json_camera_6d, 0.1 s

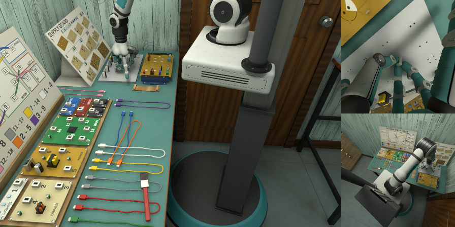R -243 -239 1331, -1 78 63, -100 -3 3, 10, tips 0 -13 147, 113 -37 129, 8 11 147, -7 10 148, -113 -36 129. Base. Camera 1461, 1 -78 -62
{"arm": {"position": [-0.243, -0.239, 1.331], "rotation": [-0.045, 0.625, -0.779, -0.999, -0.035, 0.030], "gripper": 0.010, "thumb": [0.000, -0.013, 0.147], "index": [0.113, -0.037, 0.129], "middle": [0.008, 0.011, 0.147], "ring": [-0.007, 0.010, 0.148], "little": [-0.113, -0.036, 0.129]}, "base": [0.000, 0.000, 0.000]}

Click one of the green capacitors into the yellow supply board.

{"arm": {"position": [-0.243, -0.239, 1.331], "rotation": [-0.045, 0.625, -0.780, -0.999, -0.034, 0.030], "gripper": 0.000, "thumb": [0.000, -0.005, 0.142], "index": [0.111, -0.036, 0.131], "middle": [0.004, 0.005, 0.143], "ring": [-0.002, 0.003, 0.143], "little": [-0.111, -0.036, 0.131]}, "base": [0.000, 0.000, 0.000]}
